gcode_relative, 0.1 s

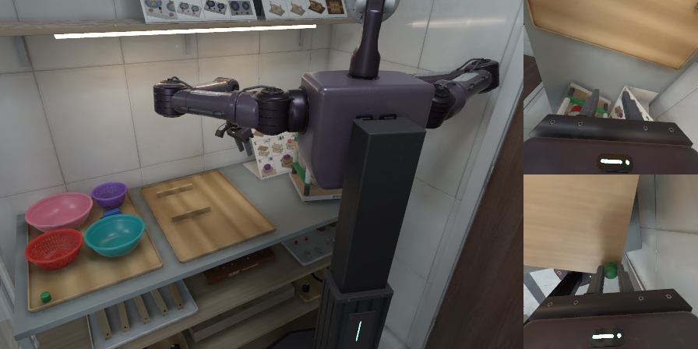R 462 -355 220, 0 0 -100, 23 -97 0, 23. L 506 235 233, 18 -28 -94, 85 53 0, 42. Base. Camera -771 407 823, 86 -16 -48, -17 -98 2

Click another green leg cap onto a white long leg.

T1 G91 G1 X0.2 Y0.0 Z-1.4 A0.0 B0.0 C0.0 S1.0
